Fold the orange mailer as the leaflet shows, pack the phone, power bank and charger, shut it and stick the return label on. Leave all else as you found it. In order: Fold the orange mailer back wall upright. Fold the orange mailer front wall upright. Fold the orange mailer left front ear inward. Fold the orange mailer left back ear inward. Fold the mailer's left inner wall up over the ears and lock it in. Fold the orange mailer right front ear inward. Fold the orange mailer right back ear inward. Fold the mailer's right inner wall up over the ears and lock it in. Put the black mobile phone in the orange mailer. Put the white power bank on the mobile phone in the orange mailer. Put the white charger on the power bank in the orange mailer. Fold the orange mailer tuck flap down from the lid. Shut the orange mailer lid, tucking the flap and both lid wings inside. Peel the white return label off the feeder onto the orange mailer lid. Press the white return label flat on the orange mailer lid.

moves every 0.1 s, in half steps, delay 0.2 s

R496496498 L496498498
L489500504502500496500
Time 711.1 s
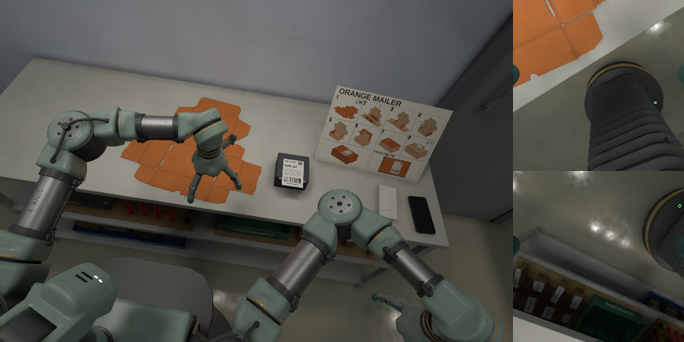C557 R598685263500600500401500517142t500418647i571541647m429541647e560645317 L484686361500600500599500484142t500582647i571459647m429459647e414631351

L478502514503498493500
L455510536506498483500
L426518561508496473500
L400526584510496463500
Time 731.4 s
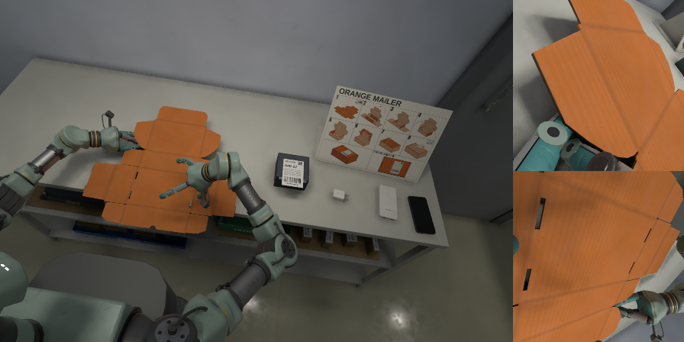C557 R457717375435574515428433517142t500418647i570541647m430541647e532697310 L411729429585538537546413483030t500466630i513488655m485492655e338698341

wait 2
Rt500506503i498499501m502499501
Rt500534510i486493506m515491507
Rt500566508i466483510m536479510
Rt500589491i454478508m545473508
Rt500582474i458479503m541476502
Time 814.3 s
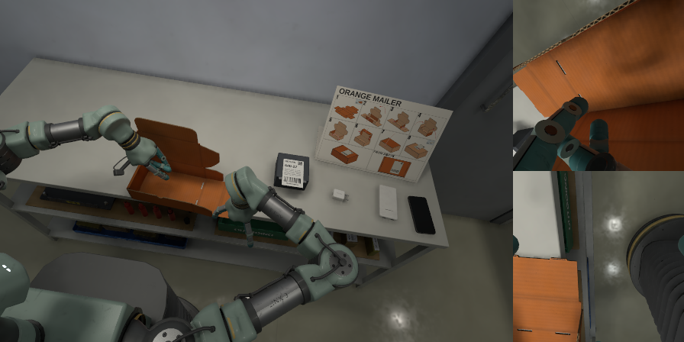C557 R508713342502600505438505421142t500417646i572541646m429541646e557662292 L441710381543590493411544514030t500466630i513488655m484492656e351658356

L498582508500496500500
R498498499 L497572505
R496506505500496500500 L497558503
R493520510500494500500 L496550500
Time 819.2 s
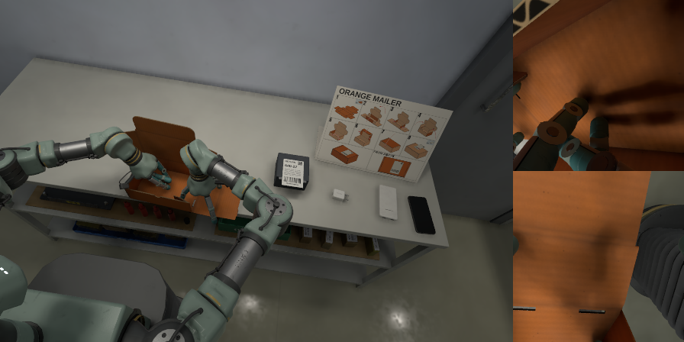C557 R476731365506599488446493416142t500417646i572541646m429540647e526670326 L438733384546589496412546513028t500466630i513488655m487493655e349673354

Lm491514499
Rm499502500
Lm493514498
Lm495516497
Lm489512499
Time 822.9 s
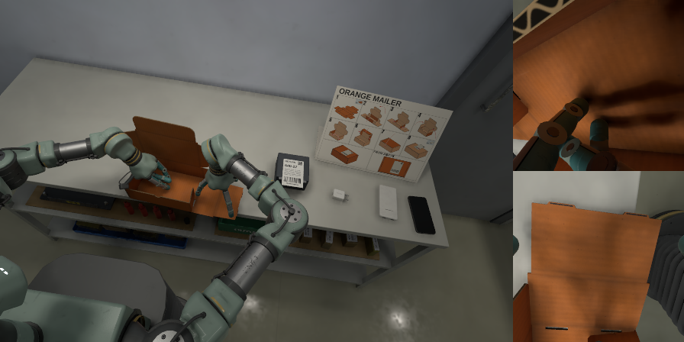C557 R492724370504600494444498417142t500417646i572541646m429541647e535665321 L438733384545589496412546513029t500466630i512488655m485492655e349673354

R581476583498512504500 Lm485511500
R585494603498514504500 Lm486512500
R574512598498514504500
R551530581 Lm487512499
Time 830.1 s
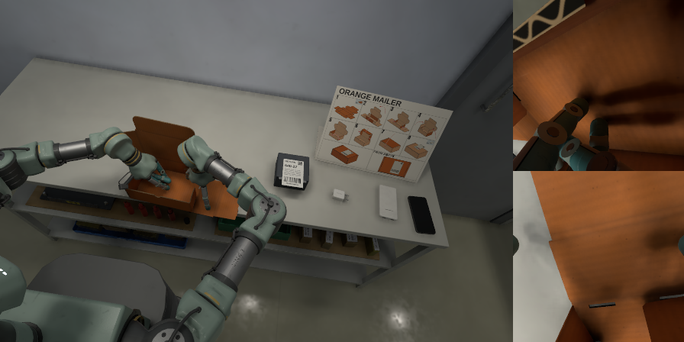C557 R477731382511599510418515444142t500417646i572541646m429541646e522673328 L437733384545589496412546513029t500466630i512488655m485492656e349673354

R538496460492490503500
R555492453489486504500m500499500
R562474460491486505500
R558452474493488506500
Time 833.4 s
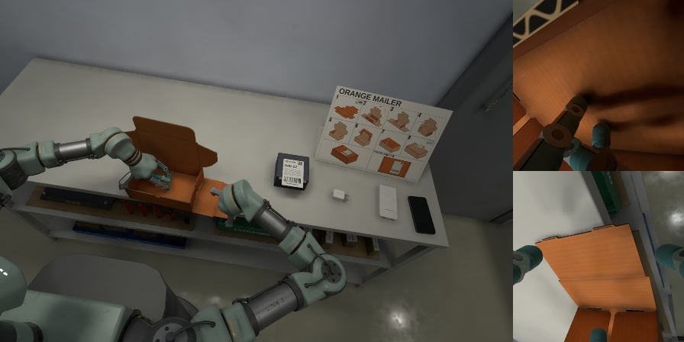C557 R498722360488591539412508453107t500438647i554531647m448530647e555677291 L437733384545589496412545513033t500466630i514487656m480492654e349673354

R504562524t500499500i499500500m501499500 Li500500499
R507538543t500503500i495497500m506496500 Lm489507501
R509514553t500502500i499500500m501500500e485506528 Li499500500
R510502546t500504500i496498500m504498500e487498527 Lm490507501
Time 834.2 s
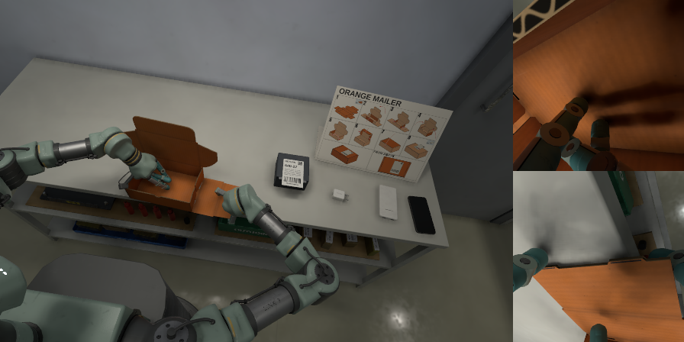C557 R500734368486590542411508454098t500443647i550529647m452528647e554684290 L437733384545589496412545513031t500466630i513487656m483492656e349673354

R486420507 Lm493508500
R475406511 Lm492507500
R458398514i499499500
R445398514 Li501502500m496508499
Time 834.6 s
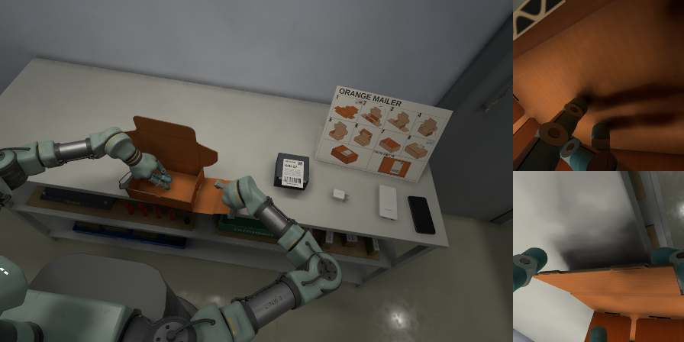C557 R499723369486590542411508454101t500442647i551530647m450529647e554679292 L437733384545589496412545513035t500466630i513487656m478490657e349673354

R427408515i498498500 Lm498508499
R415420518
R408438519i497498500 Lm499508498
R407454521 Li501503500m500508498
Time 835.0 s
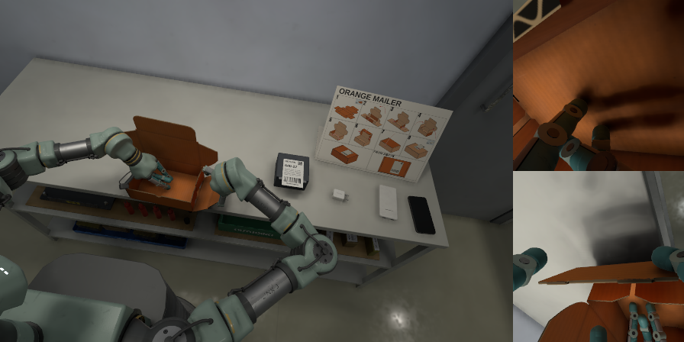C557 R489706372486590542411508454101t500442647i552529647m450529647e550672302 L437733384545589496412545513036t500466630i512486655m476489657e349673354

R417470517 Lm501508498
R435482512i497500500 Li501504500m502509497
R462490507 Lm503509497
Ri498501500 Lm503509497
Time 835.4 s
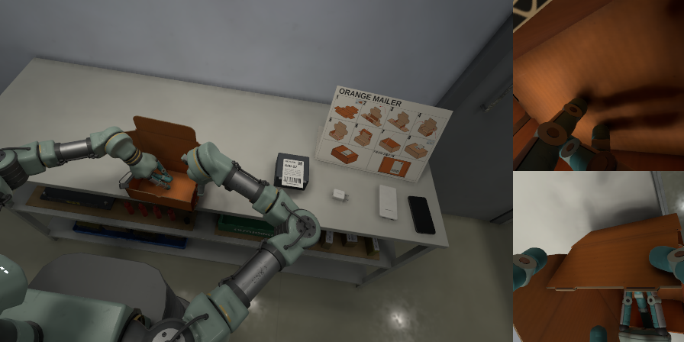C557 R474698375486590542411508454099t500442647i551528646m450529647e540666315 L437733385545589495412546513036t500466630i513486656m477489657e349673354

Lm503509496
R503496499i499502500 Lm506510496
R508484497 Li500504499m509511496
R518468495t500501500i498501500
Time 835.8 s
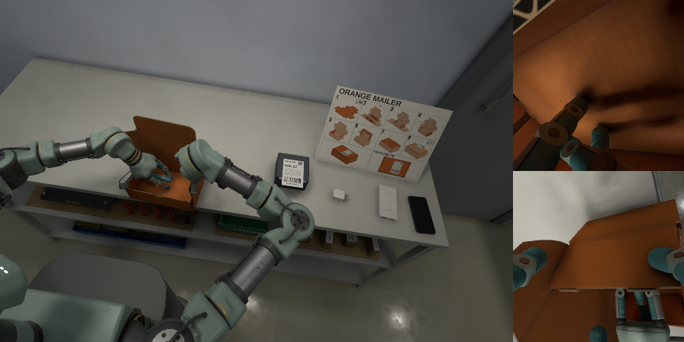C557 R470698376486590542411508454099t500442647i550528646m450529647e537665319 L437733385545589496412546512037t500466630i513487656m475488656e349673354

R536448493498498499500 Lm511512497
R554444488496496500500t500504500i496499500m503498500 Lm512512497
R576470484489488499500i495497500m504497500 Li499505499m512513496
R596508478480480500500t500505500i493495500m508496500 Lm513513496
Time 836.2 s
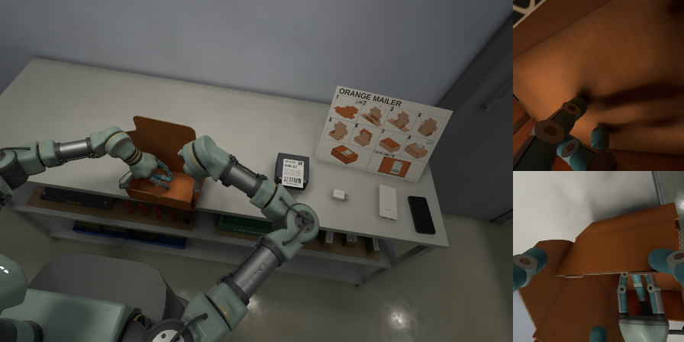C557 R474692375486590542412508454098t500443647i549529646m450529647e539663317 L437733385546589496412546512037t500466630i514487655m476488656e349673354

R622546475473468501500t500506500i492494500m509495500 Li498505499m513513496
R638562473469462501500t500501500i498498500m502499500 Lm514513496
R641568472470460504500t500504500i496498500m504497500 Lm515513496
R629562473472464504500t500504500i497498500m504497500
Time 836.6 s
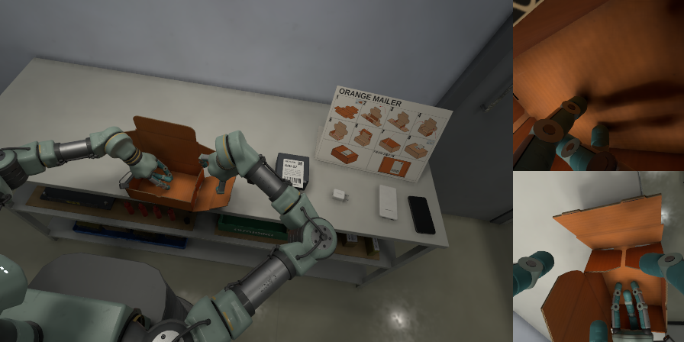C557 R492694371481594528419502442081t500449647i541523646m458524647e547660308 L438733385546589496412546512036t500466630i515487655m477489656e349673354

R599548477479472503500t500505500 Li497504499
R567532484486480502500t500505500i498499500m503499500 Lm517513494
R532514493t500501500i498499500m502499500 Li496504499m518514494
Rt500505499i493496499m507496499 Lm519514493
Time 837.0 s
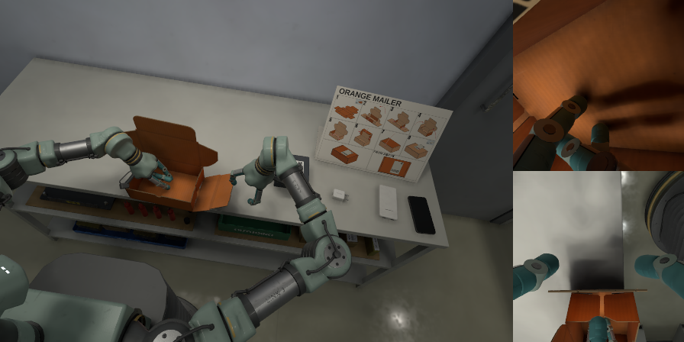C557 R513705366475596508432489427074t500453647i538522647m462522647e554662298 L438733385546589497412546512035t500466630i515488655m478490657e349673354

Rt500502500i498499500m502499500 Lm520515493
R498498499i501501500m499501500 Li495504499m519515493
Lm517515492
R498502499 Lm514514493
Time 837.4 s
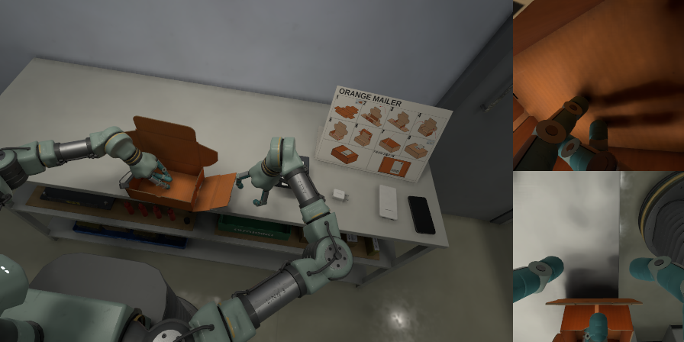C557 R516706365474596506435487425065t500457646i534520646m466520646e555661297 L438733385546589497412546512030t500466630i513488655m485491656e349673354

R505512503500498500500 Li497502499m510513494
R510528507
R508558506m499500500 Li499501500m503511496
R498580504500498500500 Lm502511497
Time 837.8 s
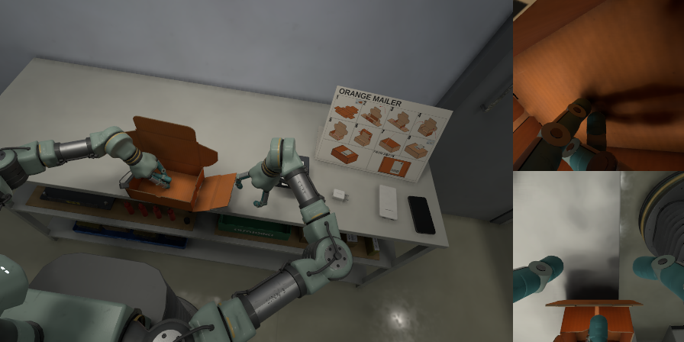C557 R517707366474596506435487425069t500457647i537521646m463521646e555662297 L438733385545589496412545512021t500466630i511490655m495495653e349673354

R486576502 Lm501511497
R473550505t500498500i502501500m498501500 Lm503512496
R462514507501500507500 Li500499500m502512497
R455492508503500517500t500496500i504502500m496502500 Li501499500m499511498
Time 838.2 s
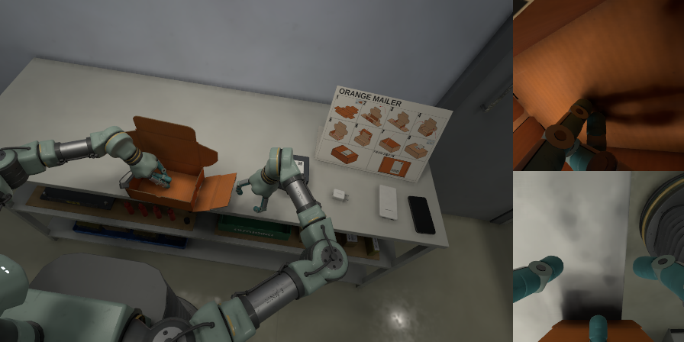C557 R517720367474596505436487424070t500457647i537521646m463521646e554667297 L438733385545589496412545512021t500466630i510490655m495495653e349673354

R459482508506500534500t500492500i507504500m492505500 Lm497511499
R464484507511500549500t500497500i504502500m495503500 Li503498500m498512498
R457484507511500558500t500491500i509505500m490506500 Lm496512498
R445484510512500556500t500497500i504502500m496502500 Lm495512499
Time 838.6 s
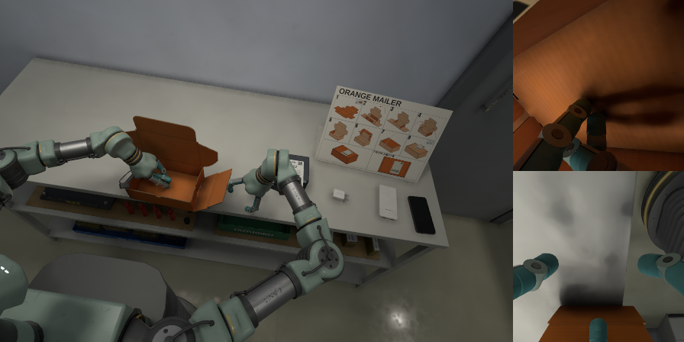C557 R509719368462592507438481424082t500451647i542524646m458524647e553671298 L438733385545589496412545512022t500466630i510489655m494494653e349673354

R430486514511500549500t500489500i510506500m491505500 Lm493511500
R423492515508500541500t500496500i503502500m497502500 Lm490510501
R423498515506500534500t500489500i509505500m489507500 Lm492511500
R423504515506500529500t500497500i502501500m494504500 Lm491511500
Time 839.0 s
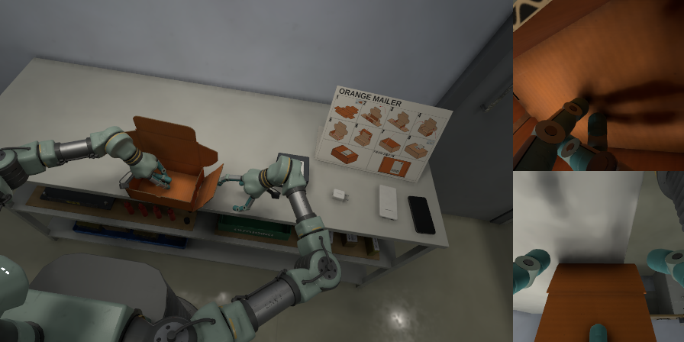C557 R499716370435575513447467422099t500442647i550529647m450528647e553678294 L438733385545589496412545512024t500466630i513488655m493495653e349673354

R423506515504502524500t500490500i509505500m487508499 Lm490511500
R423508515504502520500t500498500i502501500m494504499 Lm489511500
R425508514503500512500t500495500i505503500m491505499 Lm487510501
R431512512t500501500i500501500m496502499 Lm485509501
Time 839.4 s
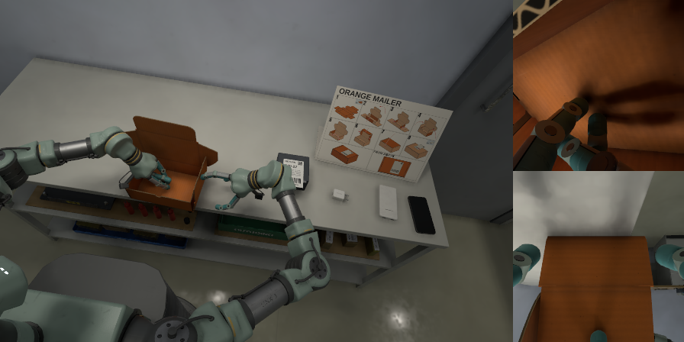C557 R485717373423562515453461421117t500434647i557533647m441534647e549686296 L438733384545589496412545512024t500466630i513488655m493495653e349673354

R445508510500500500500m498501499 Lm484509501
R462508507498500495500t500504500i497498500m501499500 Lm483509502
R475506506498500490500m505497501 Lm480507502
R480506504499500488500t500503500i496497500m505497501
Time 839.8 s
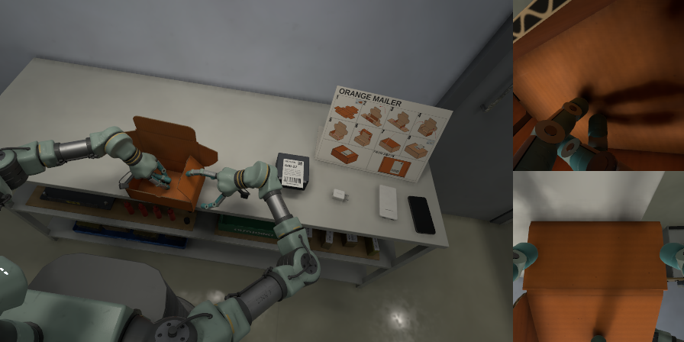C557 R474719375421559516454460421120t500434647i558534647m438536646e545691299 L438733384545589496412545512025t500466630i513488655m492494653e349673354

R482506505498500486500m505497501 Lm476505502
R485508504496500485500i496498500m508495500 Lm478506501
R488508503496500480500t500501500i497498500m505497500 Lm477506501
R489508504496500474500t500497500i496498500m507496500 Lm476506501
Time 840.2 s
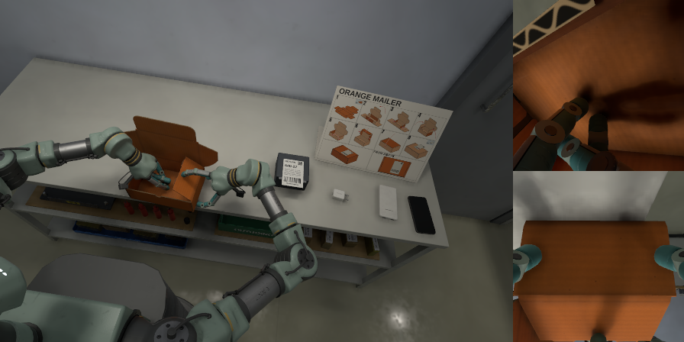C557 R471720375425564515452462421113t500437647i554531647m441534646e543691302 L437733384545589495412545512025t500466630i513488655m491494654e349673354

R490508502495500469500i496498500 Lm475506501
R490508502494500466500i496498500m509495501 Lm475506501
R493508501492500465500i496498500m506497501 Lm474505501
R493510501493500468500i496498500m509495501 Lm473505501
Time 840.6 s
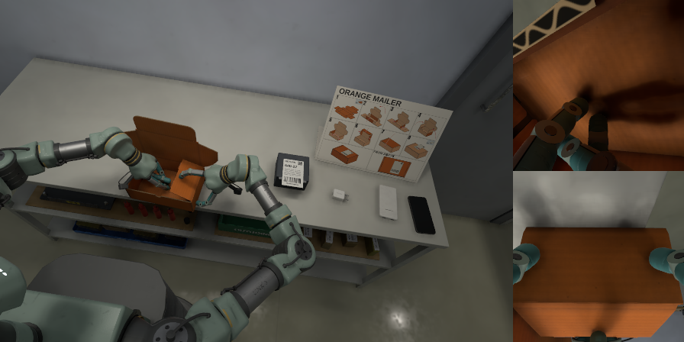C557 R469721376435575513447467422108t500435647i549529647m445532646e542687307 L437733384545589495412545512025t500466630i513488655m491494654e349673354

R495512502494500471500i496497500m510494500 Lm472505500
R496514500495500473500t500507500i496497500m505497501 Lm472505500
R497516501494500475500t500510500i493496499m506497500 Lm472505500
R497516501496500476500t500511500i492496499m507496500 Lm472505501
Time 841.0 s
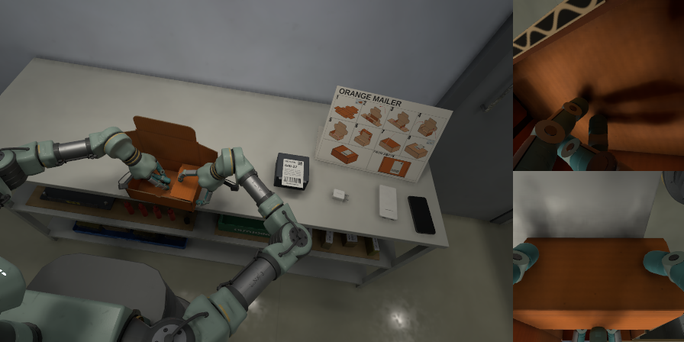C557 R468724376450586510441475423099t500434647i545526647m451528646e539681313 L437733384545589495412545512027t500466630i513488655m489494654e349673354

R496516500495500478500t500507500i493496500m508496500 Lm468503502
R497516501495500478500t500506500i494497500m508496500 Lm476507502
R498516499497500479500t500506500i495497500m508497500
R500516500498500481500t500506499i495497499m508497499 Lm487509501
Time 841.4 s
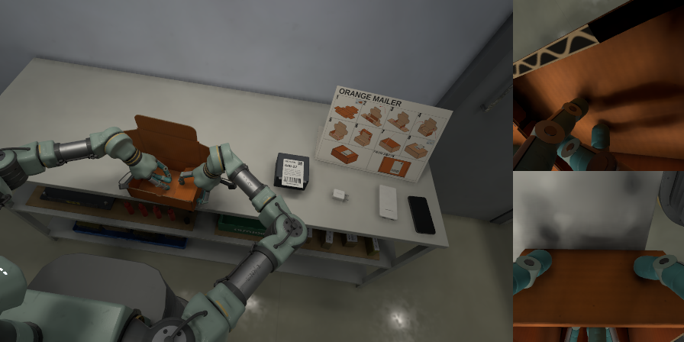C557 R469727376463592508438481424082t500446647i537521646m455524646e535678317 L437733384545589495412545513035t500466630i512487655m477490654e349673354

R500516500497500483500t500507499i494496499m509496499 Li500501501m491510500
R500518500497500483500t500507499i494496499m509496499 Lm496512499
R500520504496500476500t500506500i494497500m508497500 Li500502500m503514498
R501522507494500471500t500506500i494497500m508497500 Li501502500m502513499
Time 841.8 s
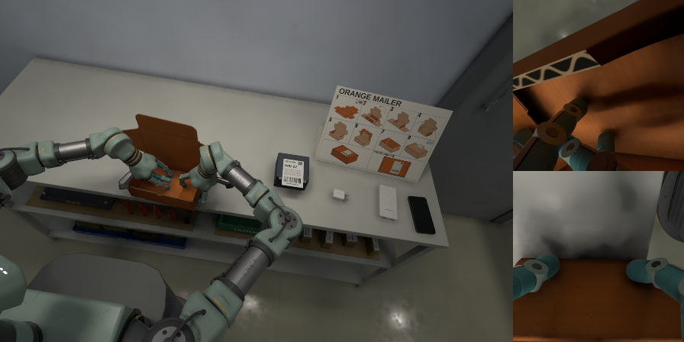C557 R469729376473596506436486424066t500454646i531517645m462520645e532675320 L437733384545589496412545513043t500466630i512487655m465489656e349673354

R501518507493500472500t500505500i495497500m507496500 Li503501500m506514498
R502510505496500480500t500506499i494497499m508495499 Li502501500m506512498
R504504502t500507499i492496498m509495499 Lm508512498
R504502500500500496500t500507499i491495498m509494498 Li500502500m510512498
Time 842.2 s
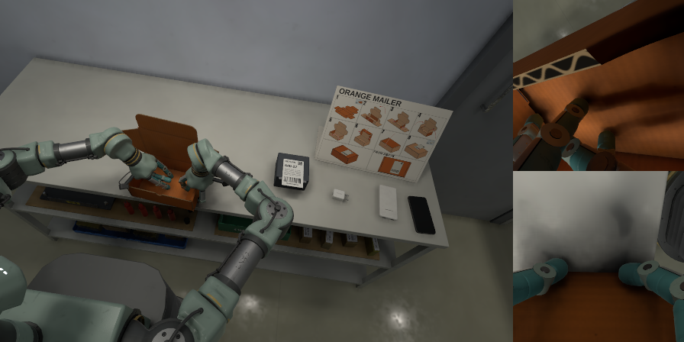C557 R469733377488599502435494425052t500462646i525514645m470518645e526673325 L437733385546589497412546513042t500466630i512487656m466490657e349673353

R504500500t500507499i490495497m509494498 Lm512512498
R504498500t500507499i490495497m510493497 Lm512510498
R504496500t500508498i490495496m512492496 Li500503500m513508498
R507496499t500507498i489495496m513492495 Lm515510497
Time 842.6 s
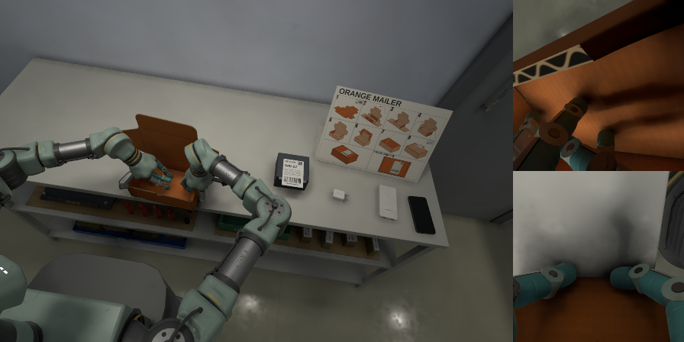C557 R470734377491600502435495425037t500470645i519509644m475515645e525672327 L437733385546589497412546513041t500466630i513487656m468490658e349673353

R507496499501500503500i489496496m514491495 Li501503500m516510497
R507494499t500505498i489496495m515491494 Li502502500m517509496
R507496499m517490493 Lm516508496
Rt500504499i489497495m518489493 Li500503499m516508496
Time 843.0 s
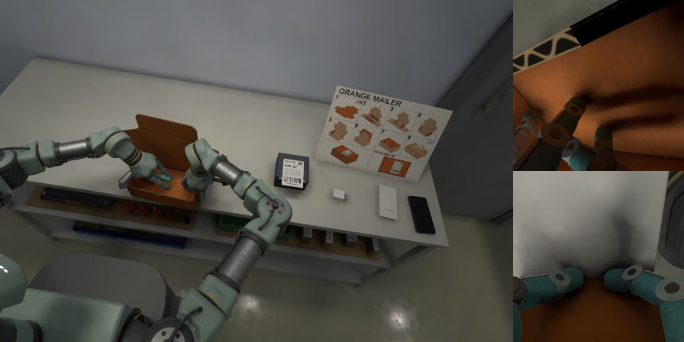C557 R470733377490600502435495424030t500477643i515506643m475515646e526671326 L437733385546589496412546513038t500466630i515486656m474491657e349673354

R504496500t500504499i488497495m519488492 Li498505499m515508495
Rt500505498i488497494m519488491 Li495506498m512508495
Rt500506498i487497493m520487490 Li496506499m509508495
Ri486496492m521487489 Li496506498
